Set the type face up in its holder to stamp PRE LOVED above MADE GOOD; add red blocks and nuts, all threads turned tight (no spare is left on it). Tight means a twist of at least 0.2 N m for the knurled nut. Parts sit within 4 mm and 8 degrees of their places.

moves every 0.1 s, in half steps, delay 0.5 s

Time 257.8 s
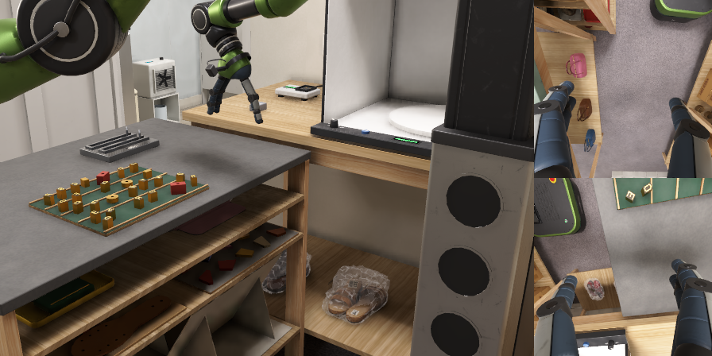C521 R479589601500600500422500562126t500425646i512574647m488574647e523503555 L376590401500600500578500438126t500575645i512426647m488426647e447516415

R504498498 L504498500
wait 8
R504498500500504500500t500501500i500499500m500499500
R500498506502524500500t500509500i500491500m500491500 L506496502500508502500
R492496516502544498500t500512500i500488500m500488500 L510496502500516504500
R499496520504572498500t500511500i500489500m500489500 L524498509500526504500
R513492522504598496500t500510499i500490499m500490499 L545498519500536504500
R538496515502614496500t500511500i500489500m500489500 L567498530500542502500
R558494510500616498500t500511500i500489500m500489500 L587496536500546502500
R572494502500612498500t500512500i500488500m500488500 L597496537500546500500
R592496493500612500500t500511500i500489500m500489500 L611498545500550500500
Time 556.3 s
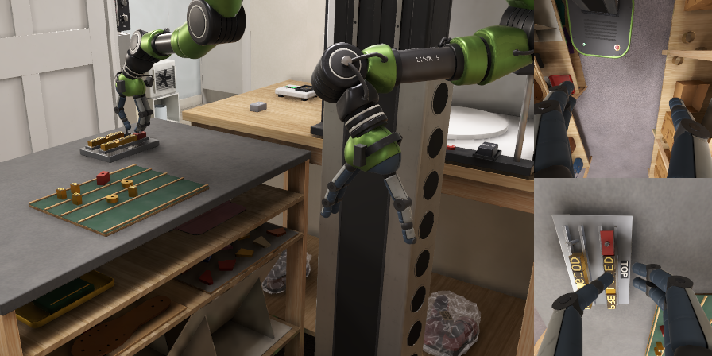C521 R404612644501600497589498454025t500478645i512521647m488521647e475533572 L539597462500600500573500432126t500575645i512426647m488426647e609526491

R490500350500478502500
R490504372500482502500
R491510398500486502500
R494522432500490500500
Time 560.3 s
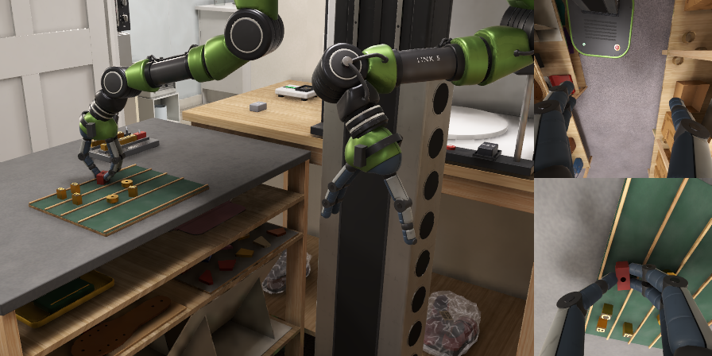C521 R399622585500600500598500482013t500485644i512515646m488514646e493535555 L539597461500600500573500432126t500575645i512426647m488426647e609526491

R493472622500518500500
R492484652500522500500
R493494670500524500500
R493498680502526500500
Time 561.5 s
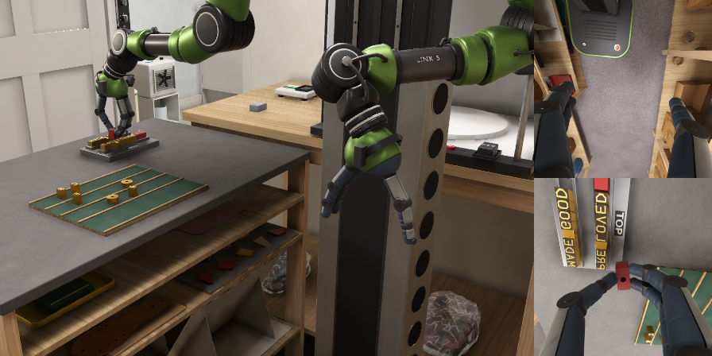C521 R396608642500600499589500455013t500485644i512515646m488514646e471532575 L539597461500600500573500432126t500575645i512426647m488426647e609526491

R501512530502506500500
R500512512
R500508504
hold
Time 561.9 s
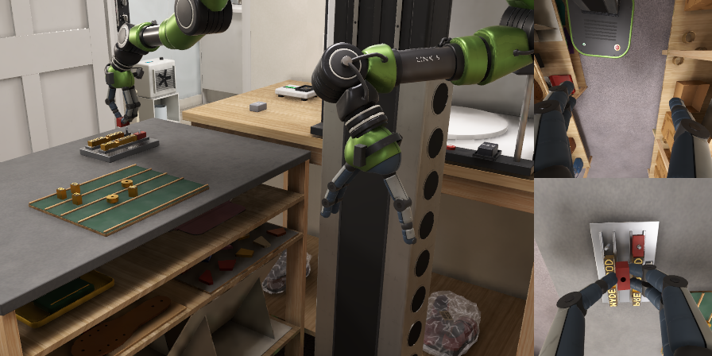C521 R395608664500600499584499446013t500485644i512515646m488514646e460525592 L539597462500600500573500432126t500575645i512426647m488426647e609526491

R502500498
hold
hold
hold
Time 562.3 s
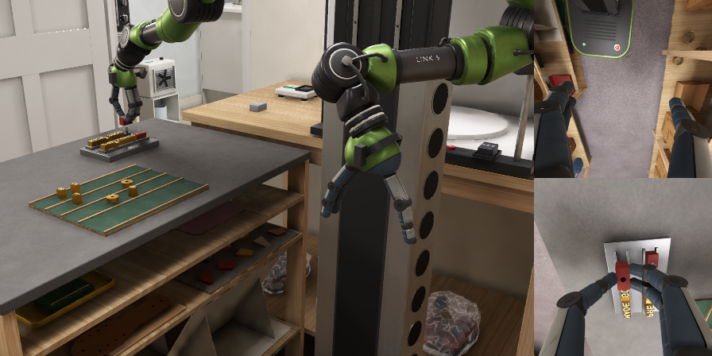C521 R395610670500600499582500443013t500485644i512515646m488514646e458522596 L539597462500600500573500432126t500575645i512426647m488426647e609526491

hold
hold
hold
hold
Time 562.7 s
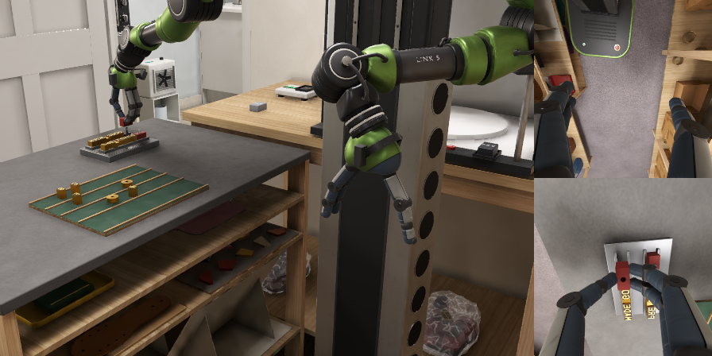C521 R395610670500600500582500443013t500485644i512515646m488514646e458522596 L539597462500600500573500432126t500575645i512426647m488426647e609526491

R502498498
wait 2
R502498498498498498500
R500498500496496496500
R500500502494496496500
R500504502
R502508500
R502512498
R502510500
R502512500
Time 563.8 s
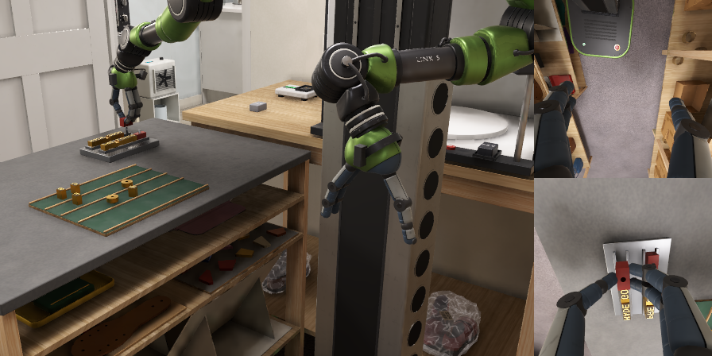C521 R395610669501600498583498444013t500485644i512515646m488514646e457521598 L539597462500600500573500432126t500575645i512426647m488426647e609526491

R502512500
R502514498t500512496i500488496m500487495
R500512498
R500512498
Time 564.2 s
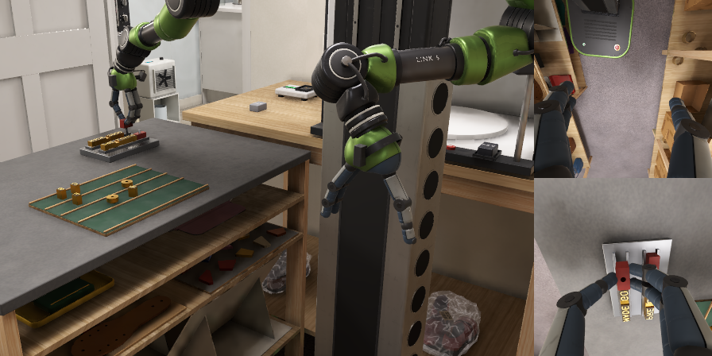C521 R395612670502600496583496445013t500485644i512515646m488514646e456519599 L539597462500600500573500432126t500575645i512426647m488426647e609526491

R500512500
R502510500
R502510498
R502510498
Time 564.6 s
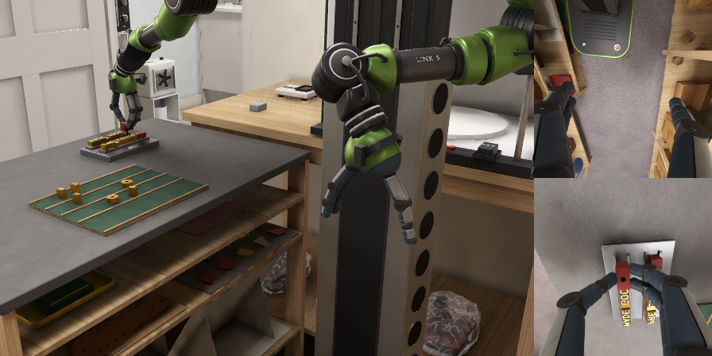C521 R395615670502600496583496445013t500485645i512515646m488514646e455518601 L539597462500600500573500432126t500575645i512426647m488426647e609526491

R502510498
R502512498
R502510498
hold
